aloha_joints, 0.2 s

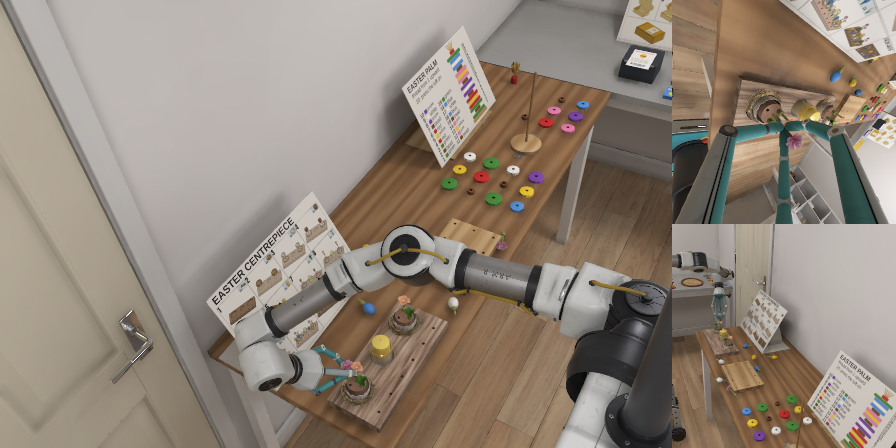R joints 90 0 -122 53 -87 100 -25, 547 -96 118, -17 -62 -77, -17 -75 64, 2, tips 0 -7 199, 7 4 199, -6 4 199. Torso joints 400. Base. Camera 21 509 1388, 45 -55 -70, -83 -55 -10
[1.572, 0.003, -2.133, 0.931, -1.513, 1.754, -0.443, 0.01, 0.000, -0.007, 0.199, 0.007, 0.004, 0.199, -0.006, 0.004, 0.199, 0.400, 0.000, 0.000, 0.000]

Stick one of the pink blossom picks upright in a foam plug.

[1.570, 0.004, -2.133, 0.936, -1.516, 1.748, -0.440, 0.00, 0.000, -0.006, 0.199, 0.001, 0.003, 0.197, 0.001, 0.002, 0.198, 0.400, 0.000, 0.000, 0.000]
